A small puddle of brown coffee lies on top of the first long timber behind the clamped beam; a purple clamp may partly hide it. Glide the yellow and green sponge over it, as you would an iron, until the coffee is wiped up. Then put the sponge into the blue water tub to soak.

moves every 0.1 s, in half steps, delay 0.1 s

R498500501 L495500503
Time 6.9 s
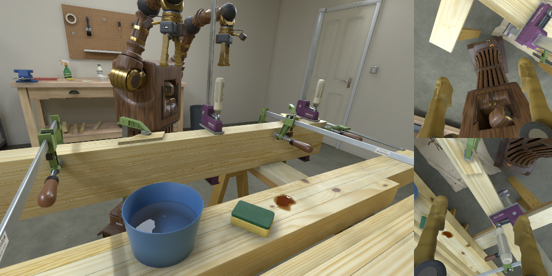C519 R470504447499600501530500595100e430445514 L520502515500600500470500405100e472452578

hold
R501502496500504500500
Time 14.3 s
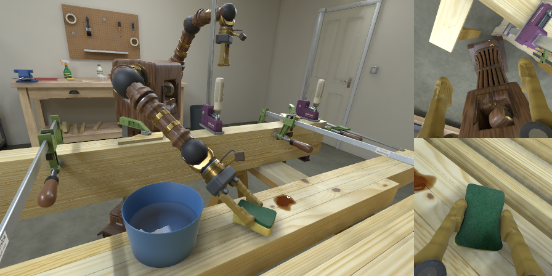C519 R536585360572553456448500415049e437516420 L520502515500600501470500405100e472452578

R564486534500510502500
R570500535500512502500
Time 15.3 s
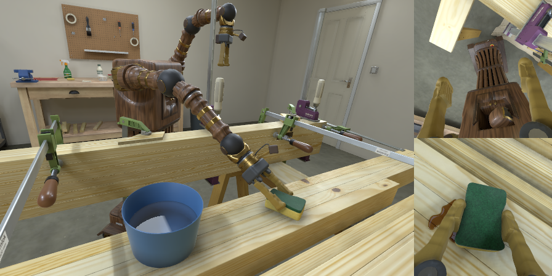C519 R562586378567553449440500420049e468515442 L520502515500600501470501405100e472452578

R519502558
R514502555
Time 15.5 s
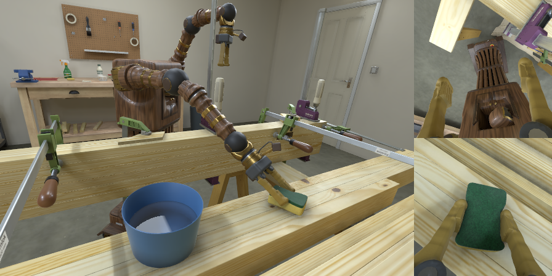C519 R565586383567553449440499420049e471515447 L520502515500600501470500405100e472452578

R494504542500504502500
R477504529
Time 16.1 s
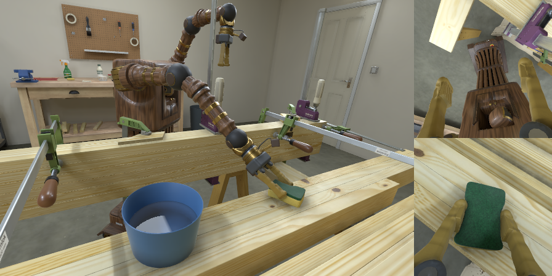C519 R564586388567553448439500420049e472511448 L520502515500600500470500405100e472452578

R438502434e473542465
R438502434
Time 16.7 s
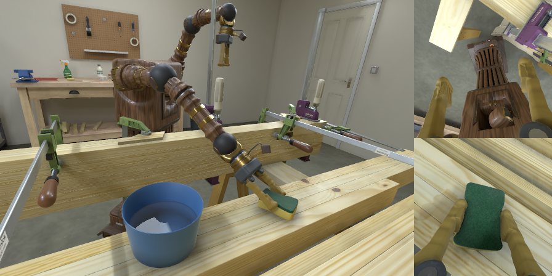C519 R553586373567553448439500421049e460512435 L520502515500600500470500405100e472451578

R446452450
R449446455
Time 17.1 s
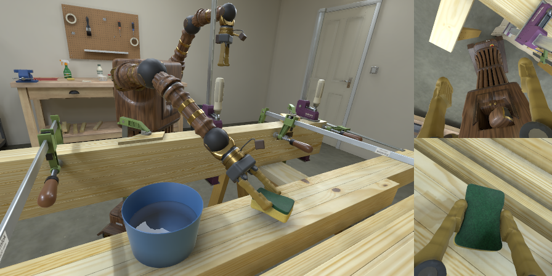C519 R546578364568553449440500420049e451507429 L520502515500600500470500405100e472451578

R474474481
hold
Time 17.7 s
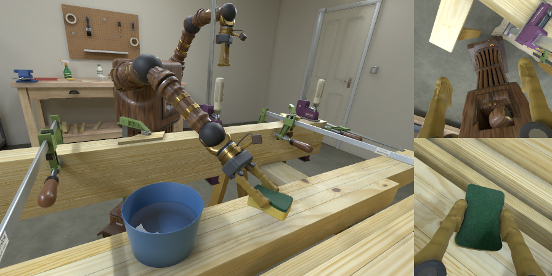C519 R544575362568553449440500420049e449505428 L520502515500600501470500405100e472451578

hold
R492500500
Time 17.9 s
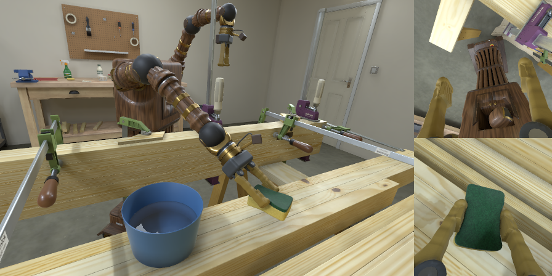C519 R544574362568553449440500420049e449505428 L520502515500600501470500405100e472451578

hold
hold
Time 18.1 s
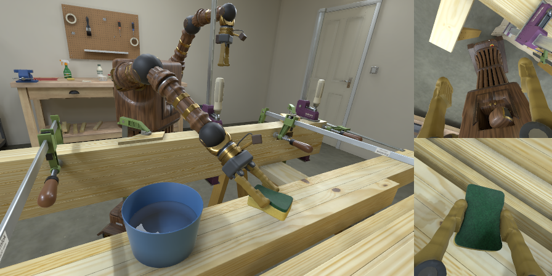C519 R544575362568553449440500420049e449505428 L520502515500600501470500405100e472451578

hold
R476488496501506502500
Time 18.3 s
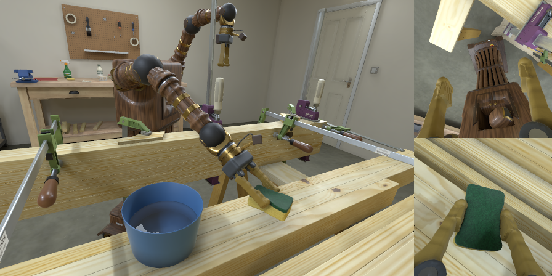C519 R544575362568553449440500420049e450505428 L520502515500600501470500405100e472451578

R461478491505510505500
R440464484507516506500
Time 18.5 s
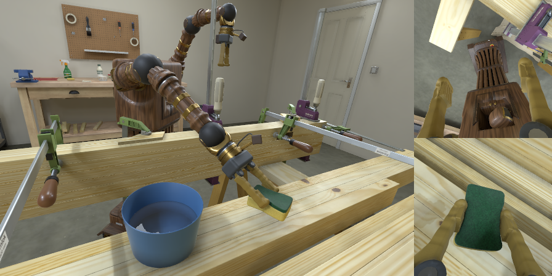C519 R543574361567554448439500421049e450505429 L520502515500600501470500405100e472451578

R423454480508518508500
R404444471510522509500
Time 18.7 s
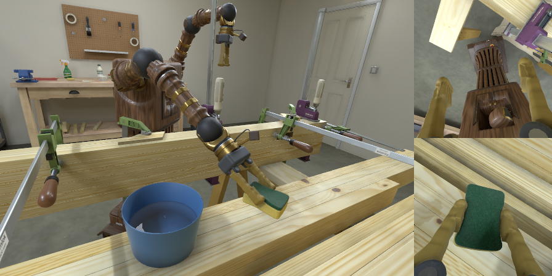C519 R539571360564556447436501423049e449500429 L520502515500600501470500405100e472451578

R389436465512524511500
R378436461512526511500
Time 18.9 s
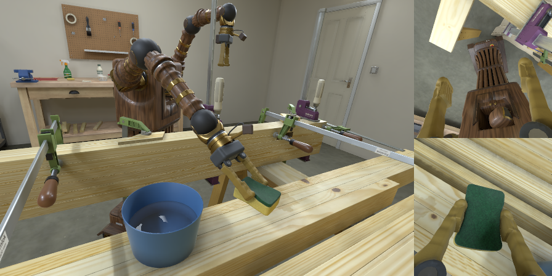C519 R532567358560559446432502427049e448494431 L520502515500600501470501405100e472451578

R372440459511528513500
R366448458513528513500
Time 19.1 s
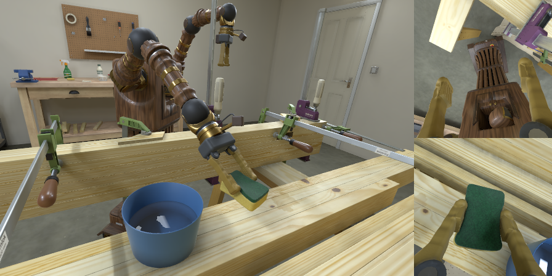C519 R523562355555562444427502432049e445487433 L520502515500600501470501405100e472451578

R364456459513528513500
R366466460514528511500
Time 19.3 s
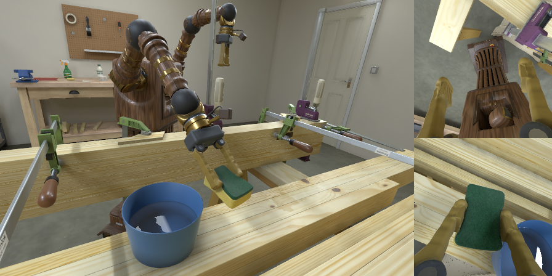C519 R510557351546567442421502439049e443479436 L521502515500600501470501405100e472451578

R370476461512528511500
R383486466510526511500
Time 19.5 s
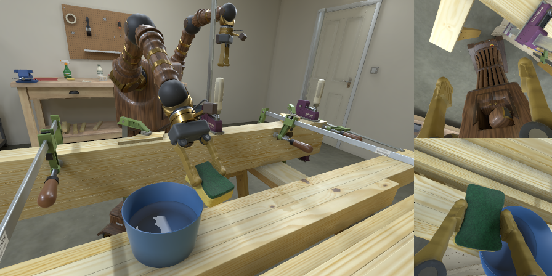C519 R500555348540571442417502445049e442476437 L520502515500600501470501405100e472451578

R398494472510524511500
R419498479508520510500
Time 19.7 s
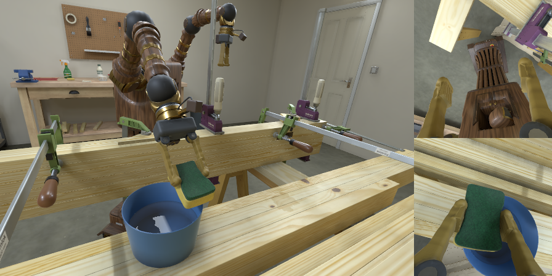C519 R493555346536573441414502449049e441475438 L520502515500600501470501405100e472451578

R438500483508516508500
R459498490
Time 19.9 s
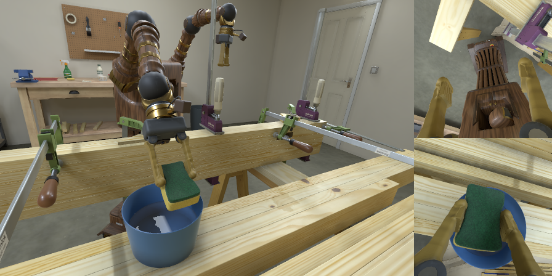C519 R486555344530576442411500455049e443475439 L520502515500600501470500405100e472451578

hold
hold
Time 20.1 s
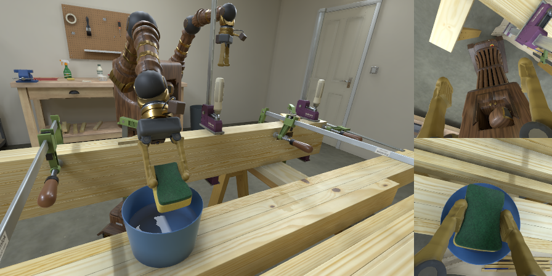C519 R484555343528577442410500457049e443475439 L520502515500600501470500405100e472451578

R494496501500502500500
hold
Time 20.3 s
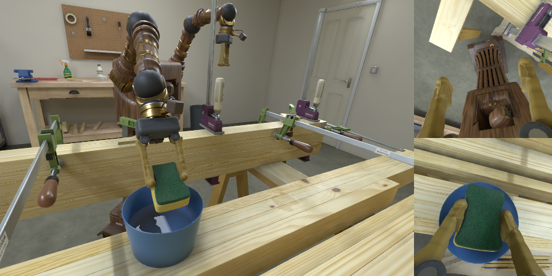C519 R484555343527577442410500457049e443475439 L520502515500600501470500405100e472451578

hold
hold
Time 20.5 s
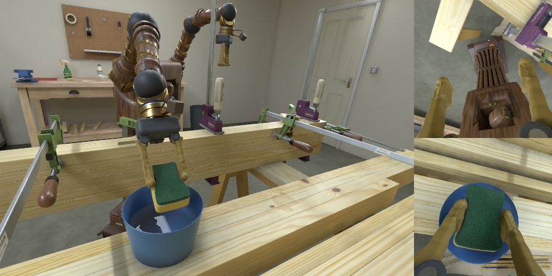C519 R484555343527577442410500457049e443475439 L520502515500600501470500405100e472451578

R492516498
R489536493
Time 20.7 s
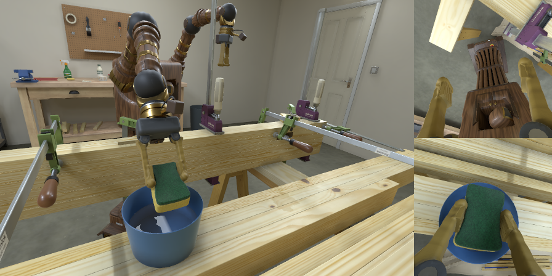C519 R484555343527577442410500457049e443475439 L520502515500600501470500405100e472451578

R488562491
R489576493
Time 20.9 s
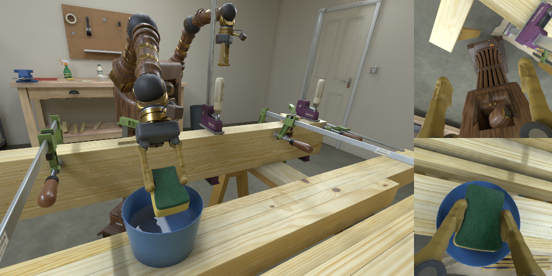C519 R483560342527577442409500457049e443478437 L520502515500600500470500405100e472451578

R490578498498502500500
R492572500
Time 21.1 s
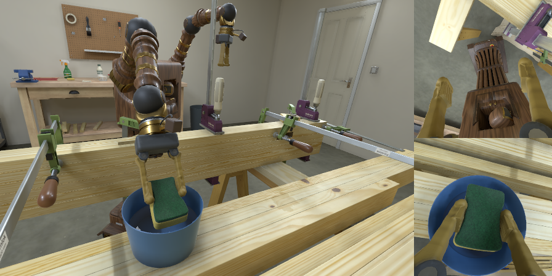C519 R483565342527577442409500458049e443480435 L520502515500600500470500405100e472451578

R493556503
R493540503500500500529
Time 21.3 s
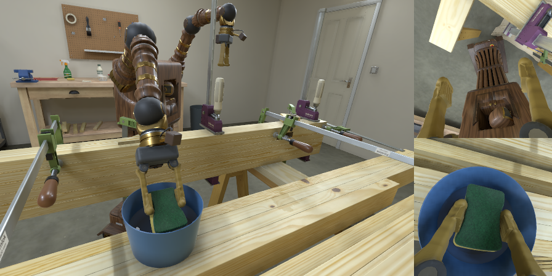C519 R483571341527577441409499458049e443483433 L520502515500600500470500405100e472451578

R491522502
hold
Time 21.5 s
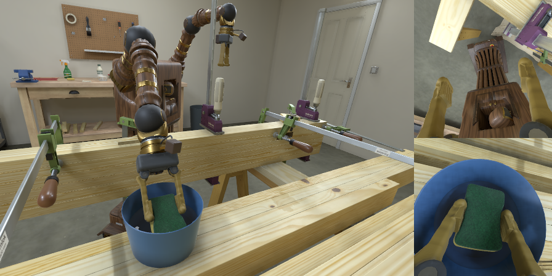C519 R483575341527577442409499458056e443486432 L520502515500600500470500405100e472451578

hold
R494498501
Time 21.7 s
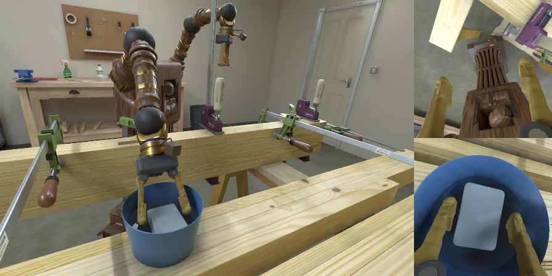C519 R483576341527577442409499458078e443487431 L520502515500600500470500405100e472451578

hold
hold
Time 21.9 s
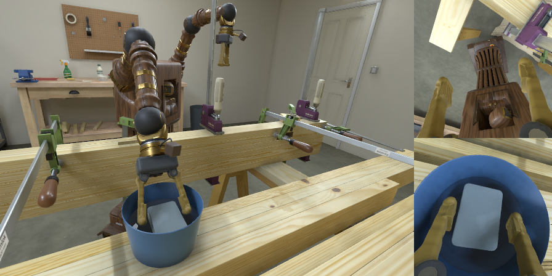C519 R483576341527577442409499458078e442487431 L520502515500600500470500405100e472451578

hold
R493496503
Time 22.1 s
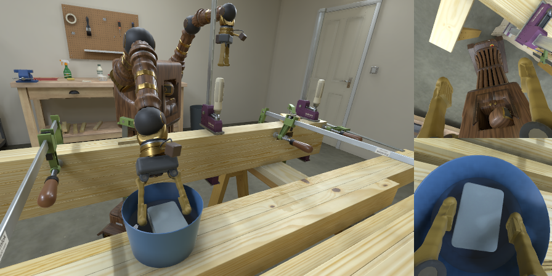C519 R483576341527577442409499458078e443487431 L520502515500600501470500405100e472451578

hold
hold
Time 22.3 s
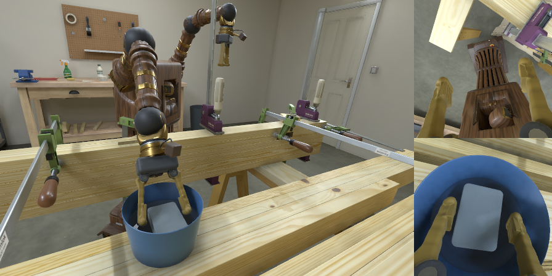C519 R483576341527577442409499458078e443487431 L520502515500600501470500405100e472451578

hold
hold
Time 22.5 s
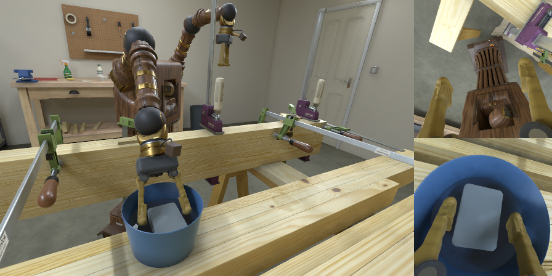C519 R483576341527577442409499458078e443487431 L520502515500600501470500405100e472451578

hold
hold
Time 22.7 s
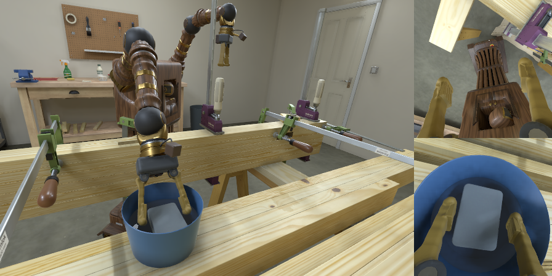C519 R483576341527577442409499458078e443487431 L520502515500600501470500405100e472451578

hold
R493484503
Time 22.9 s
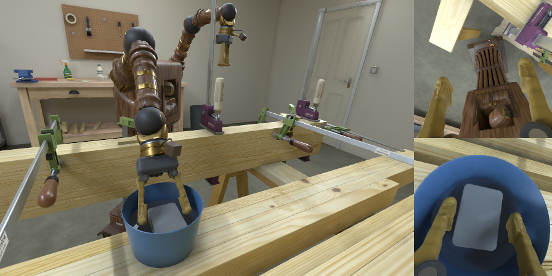C519 R483576341527577442409499458078e443487431 L520502515500600501470500405100e472451578

R493470504
R492450506
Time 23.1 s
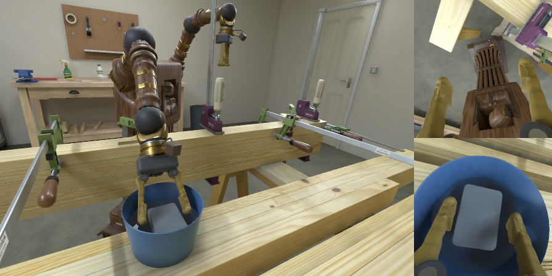C519 R483575342527577442409499458078e443486431 L520502515500600501470500405100e472451578

R490434508
R489418510
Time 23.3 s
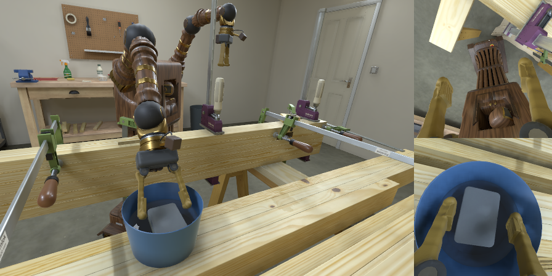C519 R483571342527577442409500458078e443484432 L520502515500600501470500405100e472451578

R486410515
R485410519
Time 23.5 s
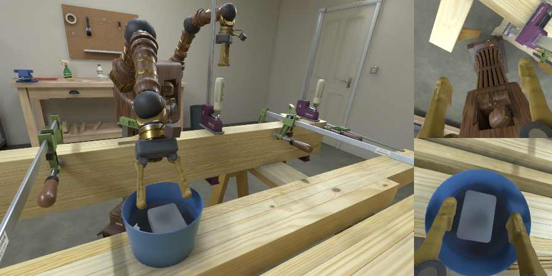C519 R482563343527577442409500458078e442478436 L520502515500600501470501405100e472451578

R484416523
R485430519
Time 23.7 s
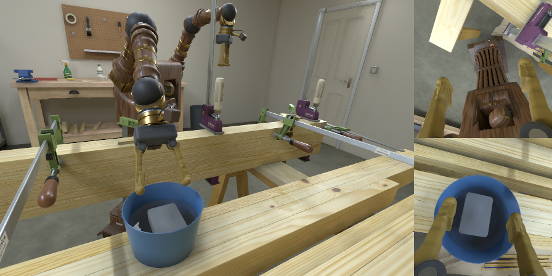C519 R482557344527577442409500458078e442475438 L520502515500600501470501405100e472451578

R488446518
R489466510
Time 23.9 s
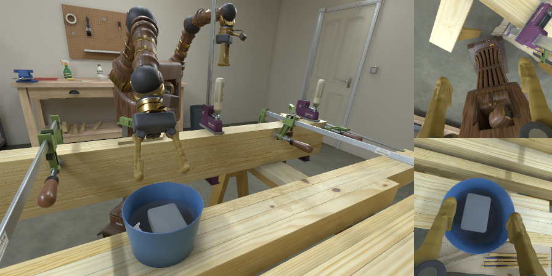C519 R481552346527577442409500458078e442471441 L520502515500600501470500405100e472451578

hold
R493492503
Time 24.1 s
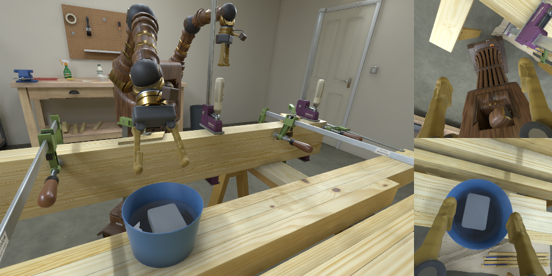C519 R480549347527577442409499458078e442469443 L520502515500600501470500405100e472451578

hold
hold
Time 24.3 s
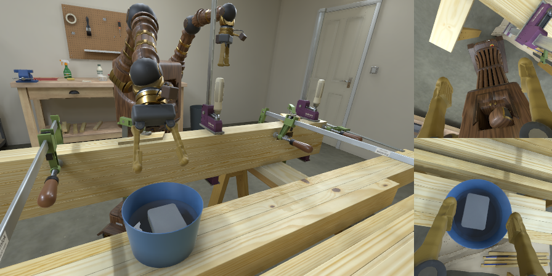C519 R480549347527577442409499458078e442469443 L520502515500600501470500405100e472451578

hold
hold
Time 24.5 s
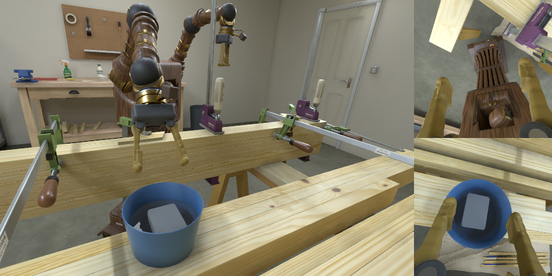C519 R480549347527577442409499458078e442469443 L520502515500600501470500405100e472451578

hold
hold
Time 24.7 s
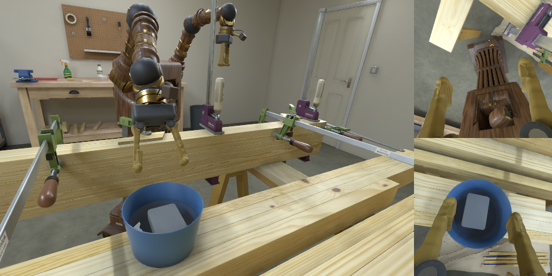C519 R480549347527577442409499458078e442469443 L520502515500600501470500405100e472451578

hold
hold
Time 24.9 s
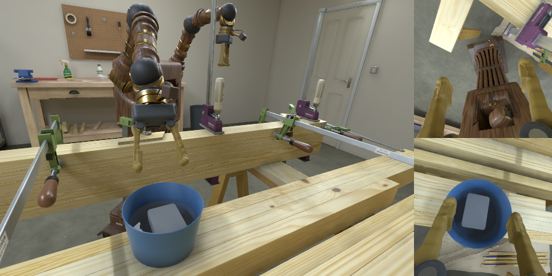C519 R480549347527577442409499458078e442469443 L520502515500600501470500405100e472451578

hold
hold
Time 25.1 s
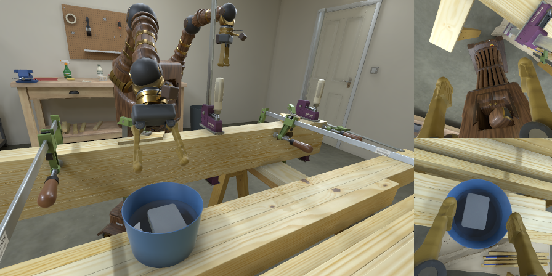C519 R480549347527577442409499458078e442469443 L520502515500600501470500405100e472451578

hold
hold
